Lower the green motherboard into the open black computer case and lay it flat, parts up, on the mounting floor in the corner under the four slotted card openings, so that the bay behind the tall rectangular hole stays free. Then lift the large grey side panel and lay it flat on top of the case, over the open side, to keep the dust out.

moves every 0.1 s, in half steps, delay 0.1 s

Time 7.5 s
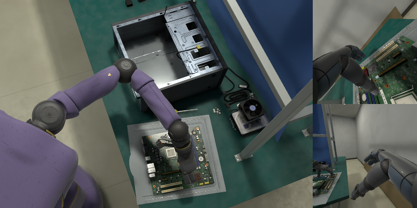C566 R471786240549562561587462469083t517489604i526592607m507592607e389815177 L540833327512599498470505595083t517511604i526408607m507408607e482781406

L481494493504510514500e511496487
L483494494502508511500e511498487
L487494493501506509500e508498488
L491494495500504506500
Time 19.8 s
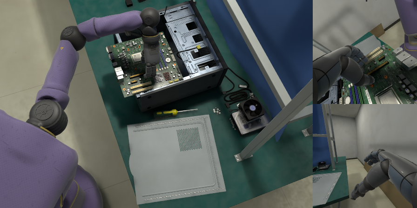C566 R471786240549562561587462469083t517489604i526592607m507592607e389815177 L502797417486599497466498594067t517501606i526418607m507418607e433773434

L499500478500498487500t500507498
L499500478500500487500
L501500479501500490500
L502500484501500492500
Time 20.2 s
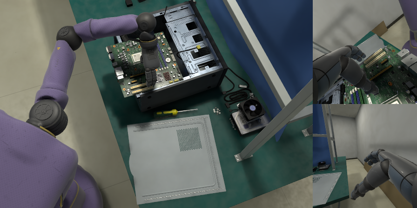C566 R471786240549562561587462469083t517489604i526592607m507592607e389815177 L502797412495600498465500594083t517511604i526408607m507408607e429774434

L500498487500500494500
hold
L497496497501500498500
hold
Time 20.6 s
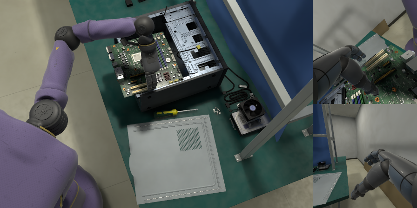C566 R471786240549562561587462469083t517489604i526592607m507592607e389815177 L503798410498600498465501594083t516511604i526408607m507408607e428774434

hold
hold
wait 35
L498508499
L498518499
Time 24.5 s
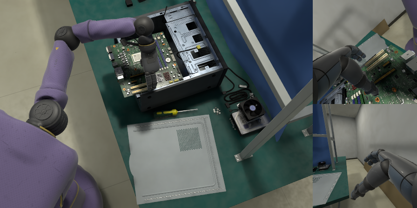C566 R471786240549562561587462469083t517489604i526592607m507592607e389815177 L503799410498600498465501594083t516511604i526408607m507408607e428774434

L496522499
L496522499
L498520499
L498516499
